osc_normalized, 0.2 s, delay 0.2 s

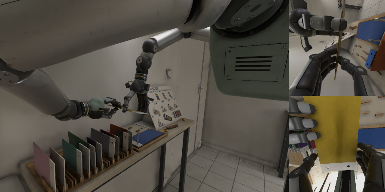R 485 8 1001, 0 24 -97, 2 -97 -24, 108, tips 0 -63 145, 23 62 147, 0 62 147, -23 62 147. L 565 55 1008, 2 -100 -10, 0 10 -100, 0, tips 0 9 144, 23 -6 147, 0 -6 146, -23 -6 147. Base. Camera 28 496 1166, 63 -77 -14, -77 -64 5

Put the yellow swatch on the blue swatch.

[0.000, 0.000, 0.000, 0.000, 0.000, 0.000, -0.49, 0.000, 0.000, 0.000, 0.000, -0.023, 0.000, 0.000, -0.022, 0.000, 0.000, -0.017, 0.000, 0.000, 0.000, 0.000, 0.000, 0.000, 0.000, 1.00, 0.000, 0.000, 0.000, 0.000, 0.000, 0.000, 0.000, 0.000, 0.000, 0.000, 0.000, 0.000, 0.000, 0.000, 0.000]
